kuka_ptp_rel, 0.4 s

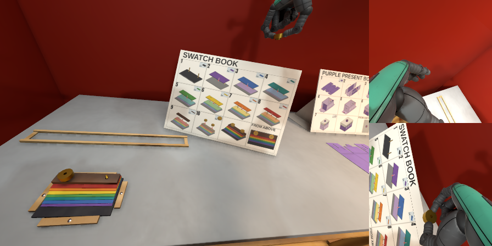R joints 152 48 -81 52 84 -109 -12, 578 -426 335, -14 -17 -98, 96 20 -18, 10, tips 18 30 106, 18 63 108, 7 45 62, -10 43 56, -22 42 51. L joints 123 127 -8 129 124 -94 110, 238 329 386, 80 -49 -36, -48 -87 10, 96, tips 15 12 123, 21 -106 124, 4 -106 125, -13 -107 122, -28 -104 102. Torso joints 77. Base. Head -20 14. Camera 257 -32 307, 75 -33 -57, -32 -94 13

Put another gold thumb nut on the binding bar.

R: PTP_REL {A1 -8.18, A2 1.26, A3 7.60, A4 11.41, A5 16.82, A6 -0.26, A7 -8.70}
R: GRIP(0.0)
R: SET_index({index_x 0.8, index_y -0.8, index_z -1.0})
L: PTP_REL {A1 -0.01, A2 -0.01, A3 0.04, A4 -0.09, A5 0.00, A6 -0.04, A7 -0.04}
